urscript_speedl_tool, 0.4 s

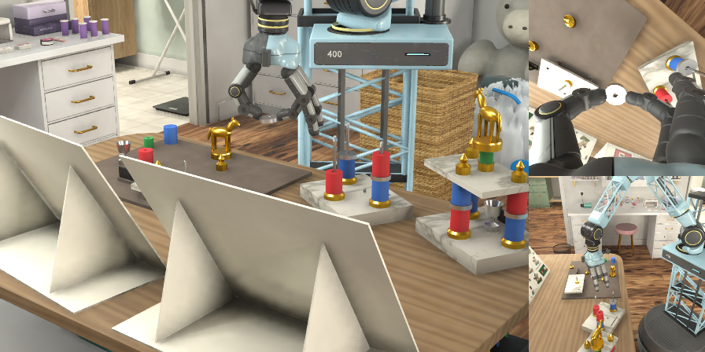R 3 490 1711, -5 100 3, 98 5 -20, 29, tips 0 -29 159, 30 94 176, 0 24 159, -30 95 176. Camera 659, -1 34 94, 100 2 0

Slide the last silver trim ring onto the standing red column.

speedl(in_tool([-0.076, 0.165, -0.078, 0.07, -0.01, -0.66]), a=5)
rq_move(231)
set_thumb([0.000, 0.000, 0.000])
set_index([0.000, 0.000, 0.000])
set_middle([0.000, 0.000, 0.000])
set_ring([0.000, 0.000, 0.000])
